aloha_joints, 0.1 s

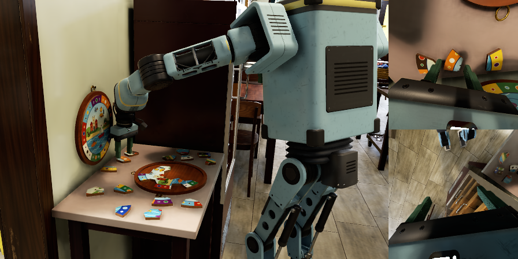R joints 156 9 -138 132 -51 37 -101, 286 -89 330, 0 0 -100, 0 100 0, 110. L joints 67 60 -86 65 83 -56 32, 453 531 37, 6 3 -100, -41 91 0, 53. Torso joints 505. Base. Camera -837 1025 569, 80 -52 -30, -53 -85 4
[1.162, 1.046, -1.508, 1.143, 1.443, -0.980, 0.553, 0.48, 2.723, 0.151, -2.402, 2.301, -0.898, 0.654, -1.766, 1.00, 0.505, 0.000, 0.000, 0.000]

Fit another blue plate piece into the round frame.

[1.161, 1.042, -1.510, 1.141, 1.430, -0.973, 0.568, 0.48, 2.722, 0.151, -2.402, 2.301, -0.898, 0.654, -1.767, 1.00, 0.505, 0.000, 0.000, 0.000]
